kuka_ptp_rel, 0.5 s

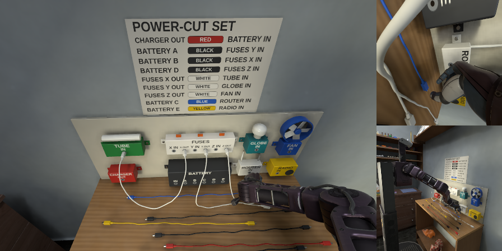R joints 55 46 -99 78 10 -65 65, 517 -370 843, -6 -64 -77, 100 -9 0, 12, tips 13 22 104, 13 57 105, 5 37 62, -8 34 55, -18 33 50. Torso joints 782. Base. Head -8 38. Camera 137 -15 1517, 78 -11 -61, -14 -99 0

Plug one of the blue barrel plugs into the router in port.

PTP_REL {A1 -2.22, A2 -2.52, A3 -0.03, A4 -4.91, A5 -1.71, A6 2.44, A7 1.17}
GRIP(11.7)
